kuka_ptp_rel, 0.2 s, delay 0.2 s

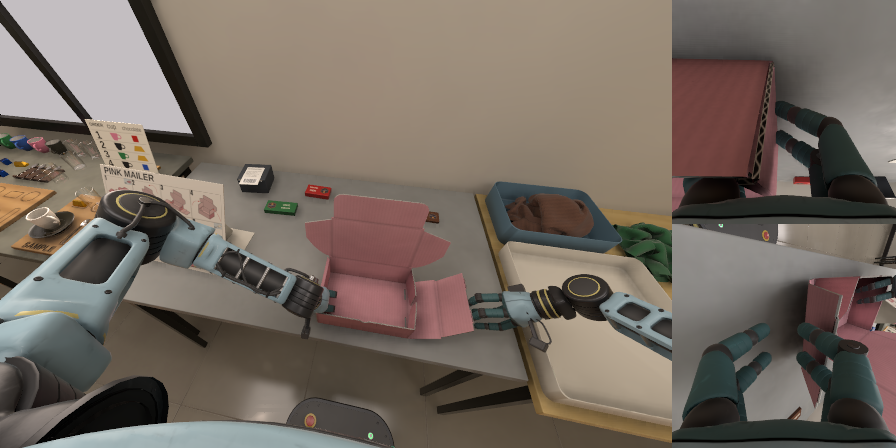R joints 59 72 -93 88 131 -54 -102, 412 -292 878, 0 66 -75, -1 75 66, 28, tips 19 -22 131, 19 22 131, -19 22 131, -19 -23 131. L joints 77 33 -125 114 34 -62 17, 401 119 825, 38 1 -92, -3 100 0, 3, tips 19 -4 125, 19 -23 130, -19 -23 130, -19 -4 126. Torso joints 785. Base. Camera 130 13 1483, 65 12 -75, 19 -98 0

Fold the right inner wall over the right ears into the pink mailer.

R: PTP_REL {A1 0.60, A2 -0.88, A3 0.06, A4 3.87, A5 -2.89, A6 2.67, A7 5.07}
R: GRIP(34.9)
L: PTP_REL {A1 0.01, A2 -0.02, A3 0.01, A4 -0.06, A5 0.06, A6 0.03, A7 -0.04}
L: GRIP(0.0)
